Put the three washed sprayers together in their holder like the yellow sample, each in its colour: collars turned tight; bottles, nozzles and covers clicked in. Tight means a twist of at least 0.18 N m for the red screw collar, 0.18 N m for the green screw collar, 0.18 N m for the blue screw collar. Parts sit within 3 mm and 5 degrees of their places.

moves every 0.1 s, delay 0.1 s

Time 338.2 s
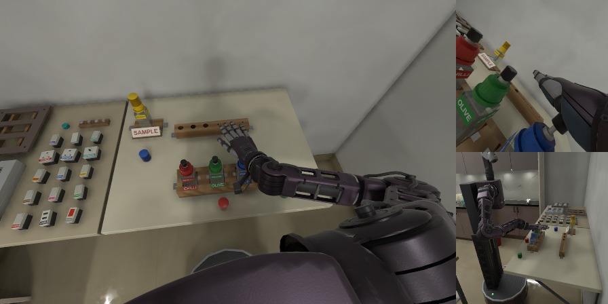C557 R503638334479588542461453579025t546587563i523622580m504627588r485622582l466603571e587602280 E481558

hold
R499504500
R498507500
R498508500
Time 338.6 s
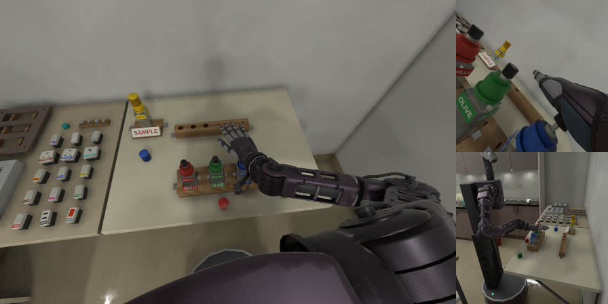C557 R503639334480588542461453579025t546587563i523622580m504627588r485622582l466603571e587602280 E481558

R498506500
R499506500
R499508500m500502497
R499510500
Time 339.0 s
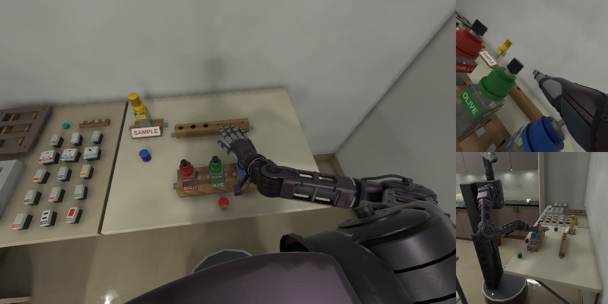C557 R503641334480588542461453579025t546587563i523622580m504627588r485622582l466603571e586603279 E481558

R500513500
R499515500
R499516500
R499511501
